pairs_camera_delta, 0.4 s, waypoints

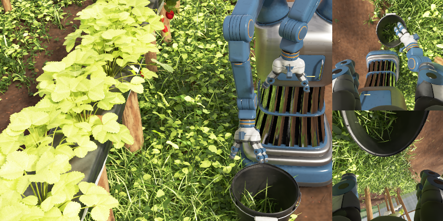R 322 181 1677, 1 100 4, 72 3 -69, 115, tips 0 -71 116, 15 71 117, -15 71 117. L 432 -94 1515, 7 79 61, -99 -4 16, 115, tips 0 72 116, 15 -71 117, -15 -71 117. Camera 1621, -7 -79 -61

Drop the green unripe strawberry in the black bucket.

done
